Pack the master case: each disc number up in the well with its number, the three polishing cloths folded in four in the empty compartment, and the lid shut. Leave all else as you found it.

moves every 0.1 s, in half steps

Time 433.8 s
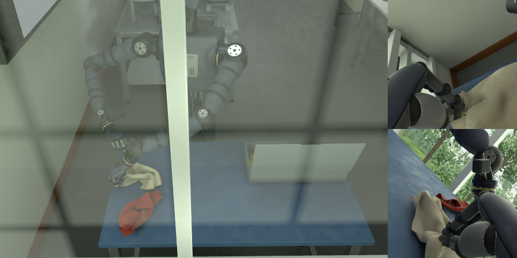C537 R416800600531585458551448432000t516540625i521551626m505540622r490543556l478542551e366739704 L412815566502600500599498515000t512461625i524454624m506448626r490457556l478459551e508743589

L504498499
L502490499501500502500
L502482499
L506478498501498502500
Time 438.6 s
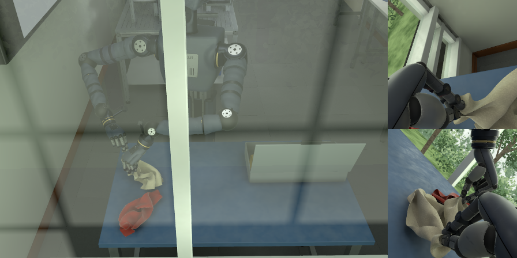C537 R416794599524591465550458424000t516540625i521551626m505540622r490543556l478542551e361729699 L430792562500600500589500546000t512460625i524454624m506448626r490457556l478459551e532736576

R500476500509506503500 L519478501500494500500
R500476500509506503500e491472492 L519478501500494500500
R499470498514510506500e495484497 L528470502500492500500
R498458492517514509500e499494498 L537460499501488498500e531476486
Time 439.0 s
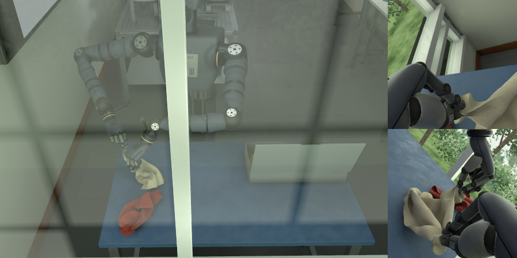C537 R416789599519594471547466418000t516540625i521551626m505540622r490543556l478542551e359722697 L435787562500600500586501550000t512460625i524454624m506448626r490457556l478459551e537734574

R499454490520518511500e500500492 L544454499501488498500
R499450490520518511500 L544450501500488500500
R501450489520518511500 L546452501500486500500
R502450485519520509500 L546454499500486500500
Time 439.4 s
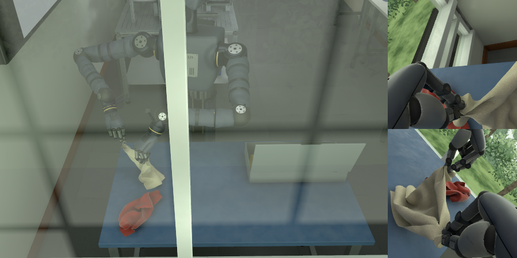C537 R415779597508598484537482409000t516541625i521551626m505540622r490543556l478542551e359722694 L444776563500600500581500559000t512460625i524454624m506448626r490457556l478459551e546729572

R504450480516524506500 L547456496500486500500
R508452477514526504500 L549460496502486499500
R511452474509530503500 L550460493502484499500
R512450469507534502500 L552462491499484498500
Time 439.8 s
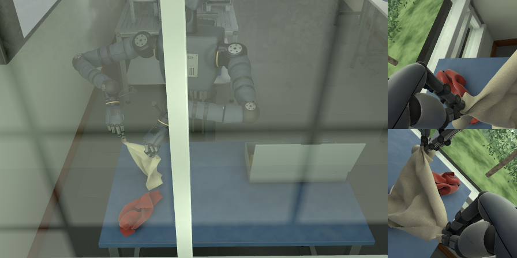C537 R416768593503600493519492402000t516541625i521551626m505540622r490543556l478542551e360726683 L455767562500600500574500567000t512460625i524454624m506448626r490457556l478459551e554726572

R511452467507534502500 L553462490499484498500
R513452467506534500500 L554464492502484499500e542476500
R513452467504534501500 L553464490502484499500e544474501
R513452467505534503500 L553462490499484498500
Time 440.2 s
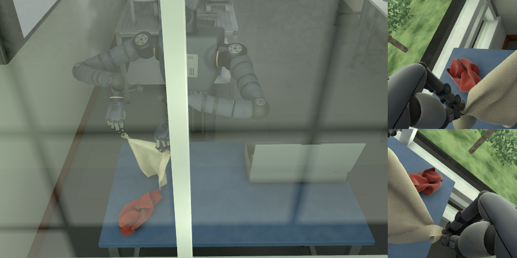C537 R419758586501600496494496400000t516541625i521551626m505540622r490543556l478542551e363729667 L466759560500600500565500576000t512460625i524454624m506448626r490457556l478459551e563721572

R515454466505534503500 L551464489500486500500
R515460466504532501500 L548470486500486500500
R516464464504528501500 L545474482500484500500
R518470463502528501500 L540476482501484498500
